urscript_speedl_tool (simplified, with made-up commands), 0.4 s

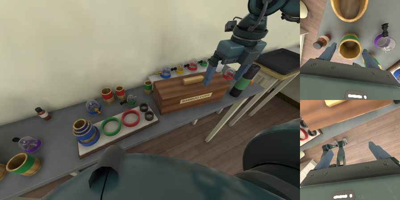R 243 242 318, 0 100 0, 97 0 24, 110. L -549 419 85, 0 100 0, 74 0 67, 81. Base. Camera 494, 0 74 68, 100 0 0

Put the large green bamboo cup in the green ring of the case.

right: speedl(in_tool([0.000, 0.000, 0.000, 0.00, 0.00, 0.00]), a=5)
right: rq_move(0)
left: speedl(in_tool([0.000, 0.000, 0.000, 0.00, 0.00, 0.00]), a=5)
left: rq_move(114)
set_base([0.000, 0.000, 0.000])
